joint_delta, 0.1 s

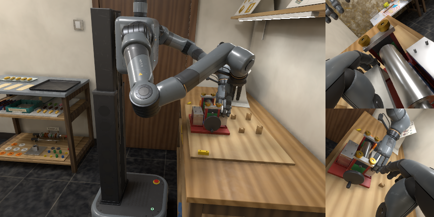R joints 10 52 -3 126 85 -87 -35, 463 -217 986, 0 1 -100, 24 97 1, 96, tips 17 -21 117, 30 114 119, 6 115 120, -19 115 117. L joints 55 53 -72 110 87 -45 -28, 482 22 858, -3 0 -100, -4 100 0, 96, tips 17 18 119, 29 -109 121, 6 -107 124, -18 -108 121. Torso joints 685. Base. Camera 238 -1076 1283, -5 93 -37, 100 7 4

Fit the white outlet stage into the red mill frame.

Rt500499500i500500499m500500500r500500499 L497497495498488505497498t499493501i500507502m500508501r500507502 B500500500
